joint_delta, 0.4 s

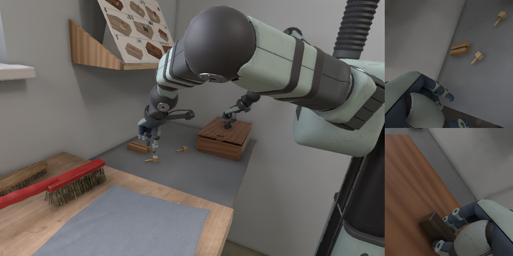R joints 149 46 -25 126 -7 24 -54, 407 -395 916, 1 -6 -100, 100 -2 1, 13, tips 12 26 104, 21 51 106, 5 52 105, -9 36 47. L joints 111 49 59 109 37 6 -67, 526 165 971, 1 0 -100, -82 58 -1, 20, tips 13 -17 104, 13 -62 105, 5 -36 62, -8 -34 56. Torso joints 774. Base. Camera 192 710 1259, 33 -89 -32, -92 -38 10

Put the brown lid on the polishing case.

R478513509494493512489488t502518493i498488496m500491496r500500500 L500501500501500500500499t500500500i499499500m500500499r500500500 B500500500
